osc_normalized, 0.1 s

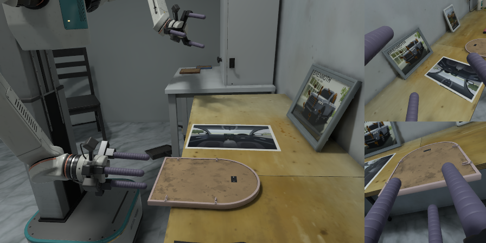R 480 -492 33, 99 5 -10, 9 -87 49, 68. L 599 57 339, 67 -72 -14, -74 -68 -5, 116. Camera 650 -1023 376, -11 93 -36, 99 10 -5

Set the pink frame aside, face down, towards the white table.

[0.008, -0.001, -0.070, 0.003, -0.055, 0.010, -0.22, 0.000, 0.000, 0.000, 0.000, 0.000, 0.000, -1.00]
